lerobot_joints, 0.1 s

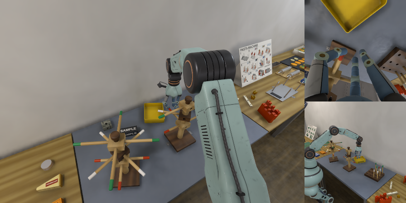R joints 22 40 74 0 64 69, 523 -229 144, -11 -1 -99, -2 -100 1, 29, tips 0 -31 146, 14 13 156, -15 8 156. Torso joints 273. Base. Head -29 42. Camera 50 170 730, 65 -35 -67, -48 -88 0
{"j1.pos": 22.1, "j2.pos": 40.2, "j3.pos": 73.8, "j4.pos": 0.1, "j5.pos": 64.1, "j6.pos": 69.4, "grip.pos": 20, "thumb_x.pos": 0.0, "thumb_y.pos": -30.9, "thumb_z.pos": 145.8, "index_x.pos": 14.4, "index_y.pos": 13.0, "index_z.pos": 156.2, "middle_x.pos": -14.8, "middle_y.pos": 8.3, "middle_z.pos": 155.9, "t1.pos": 273.5, "forward.pos": 0.0, "left.pos": 0.0, "turn_left.pos": 0.0, "pan.pos": -28.6, "tilt.pos": 42.3}

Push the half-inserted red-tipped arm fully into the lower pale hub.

{"j1.pos": 22.3, "j2.pos": 39.2, "j3.pos": 76.0, "j4.pos": -0.1, "j5.pos": 63.6, "j6.pos": 68.4, "grip.pos": 20, "thumb_x.pos": 0.0, "thumb_y.pos": -31.0, "thumb_z.pos": 145.9, "index_x.pos": 14.2, "index_y.pos": 12.7, "index_z.pos": 156.2, "middle_x.pos": -14.6, "middle_y.pos": 8.2, "middle_z.pos": 155.7, "t1.pos": 273.2, "forward.pos": 0.0, "left.pos": 0.0, "turn_left.pos": 0.0, "pan.pos": -28.4, "tilt.pos": 42.3}
